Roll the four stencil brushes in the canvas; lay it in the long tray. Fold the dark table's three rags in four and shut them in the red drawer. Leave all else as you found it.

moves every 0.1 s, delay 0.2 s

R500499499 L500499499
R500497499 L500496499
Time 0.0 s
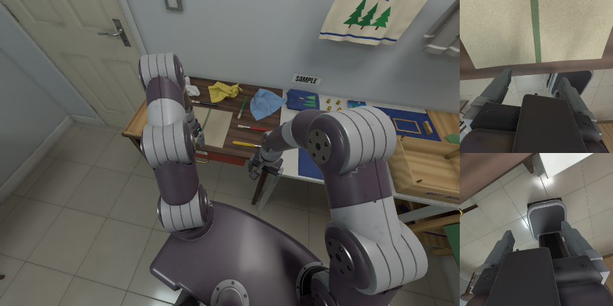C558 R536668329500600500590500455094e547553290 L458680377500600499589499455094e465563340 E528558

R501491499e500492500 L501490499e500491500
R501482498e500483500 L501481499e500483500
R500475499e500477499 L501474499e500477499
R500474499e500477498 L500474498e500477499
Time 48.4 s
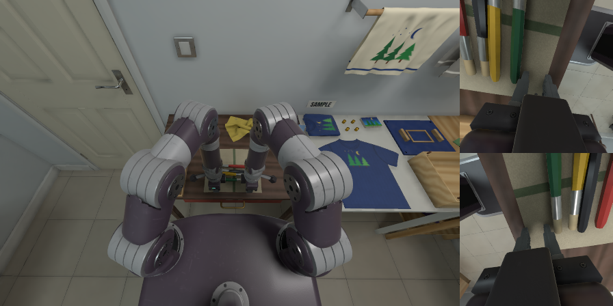C558 R526708332500600500499500600029e530581323 L486708331500600500501500400029e483581323 E500557

R499500499
R500501499 L500500500
R500501499 L500501500
R500502499 L500502499
L500502499
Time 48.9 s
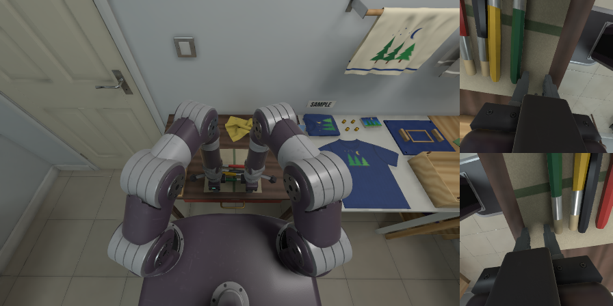C558 R526708332500600500499500600029e530581323 L486708331500600500501500400029e483581323 E500557

R500502499 L500502499
R500502500500500500494 L500502499500500500496
hold
R500502501500500500494 L500502501500500500492
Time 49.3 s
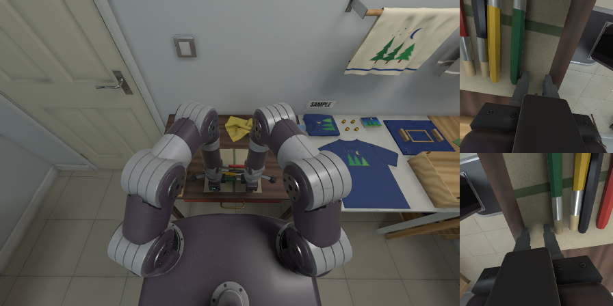C558 R526709333500600500499500600029e530582324 L486709332500600500501500400029e483582324 E500557

R500502502 L500502502
R500501502501500500497 L500502502501500500497
R500501502 L500501502
R500502502500500500494 L500502502501500500496
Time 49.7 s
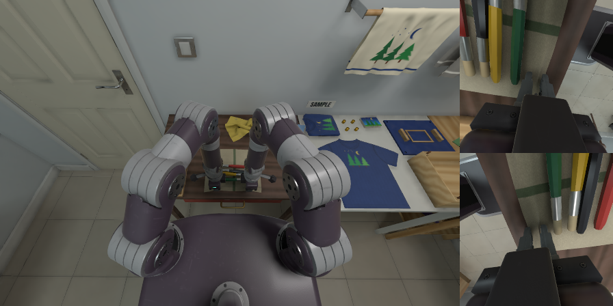C558 R526709333500600500499500600016e530582324 L486709332500600499501499400015e483582324 E500557

R500501502 L500502502
R500501502500500500497 L500501502500500500497
R500501502 L500501502
R500501502501500500497 L500502502500500500497
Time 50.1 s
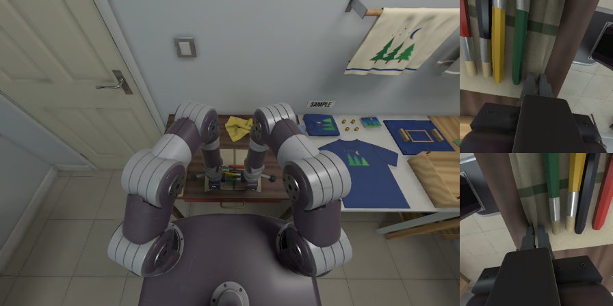C558 R526709334500600500499500600007e530582324 L486709333500600500501500400007e483582324 E500557

R500501502
R500502502 L500502501
R500501502 L499502501
R500501503 L499502502
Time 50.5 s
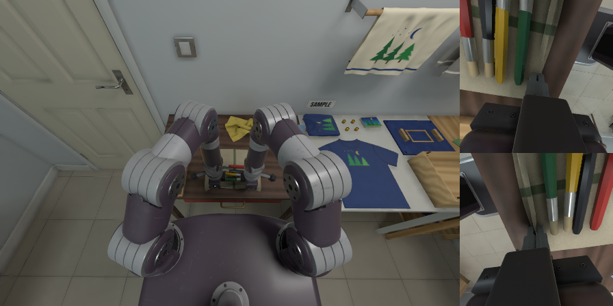C558 R526709335500600501499499600006e530582324 L486709334500600499501499400002e483582325 E500557

hold
L500501500
R500502500
L500502499
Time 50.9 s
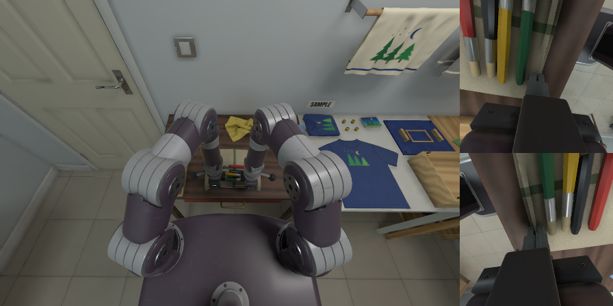C558 R526709335500600501499499600006e530582324 L486709334500600499501499400002e482582325 E500557

hold
hold
hold
hold
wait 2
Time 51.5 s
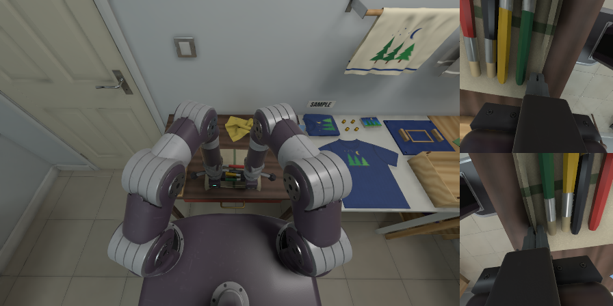C558 R526709335500600501499499600006e530582324 L486709334500600499501499400002e483582325 E500557

R500499500 L500499500
R500496501 L500497500
R500491501 L500492501
R500487501 L500487501
R500485502 L500485502
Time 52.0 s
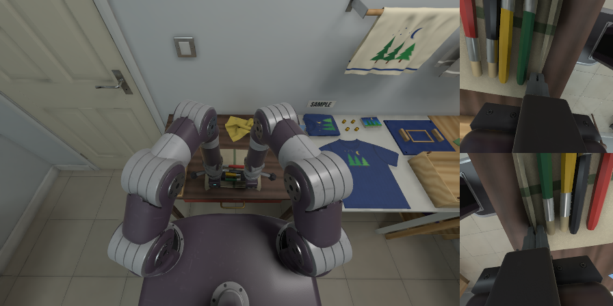C558 R526708335500600501499499600006e530582323 L486708334500600499501499400002e482581324 E500557

R500485504 L500485504
R501486506 L500485507
R501487508 L500486509
R500488508 L500488509
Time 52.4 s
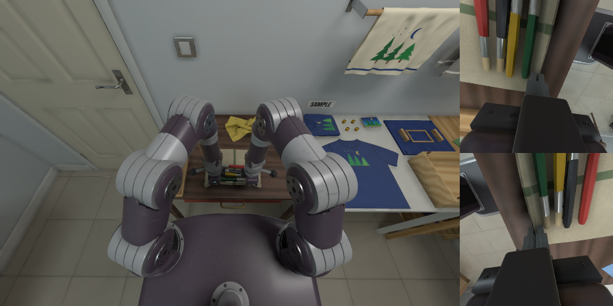C558 R526702337500600501499499600006e531577322 L486703336500600500501500400002e481577323 E500557

R500488508 L500489508
R500491507 L500491506
R500494504 L500494504
L500497502
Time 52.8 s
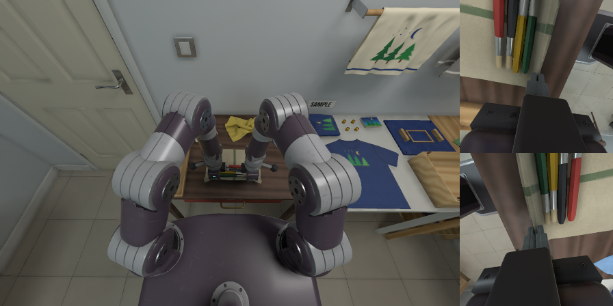C558 R526697340500600501499499600006e533573321 L486698340500600500501500400002e480573321 E500557

R500498500
hold
hold
hold
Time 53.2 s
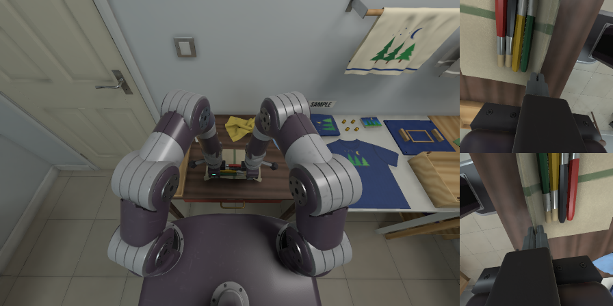C558 R526696342500600501499499600006e533572321 L486696341500600499501499400002e479572321 E500557

hold
hold
hold
hold
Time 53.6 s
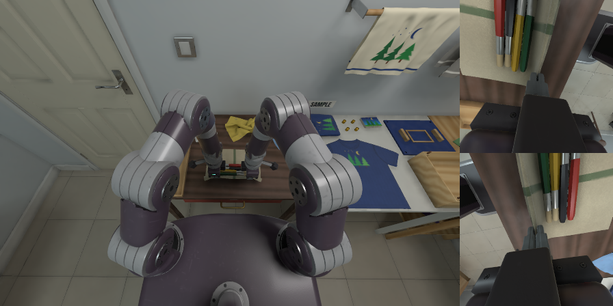C558 R526696342500600501499499600006e533572321 L486696341500600499501499400002e479572321 E500557

hold
hold
hold
hold
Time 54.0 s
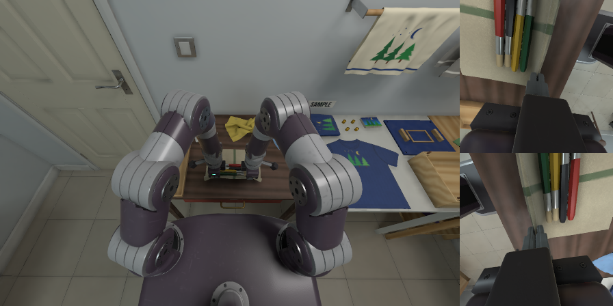C558 R526696342500600501499499600006e533572321 L486696341500600499501499400002e479572321 E500557

hold
hold
hold
hold
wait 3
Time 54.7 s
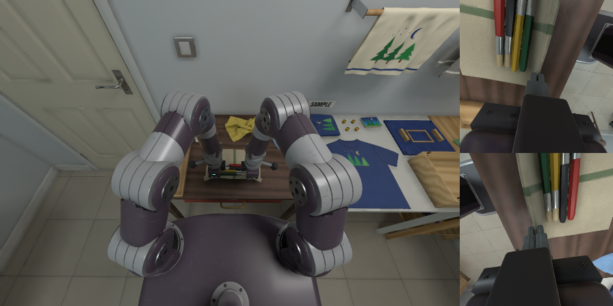C558 R526696342500600501499499600006e533572321 L486696341500600499501499400002e479572321 E500557

hold
hold
hold
hold
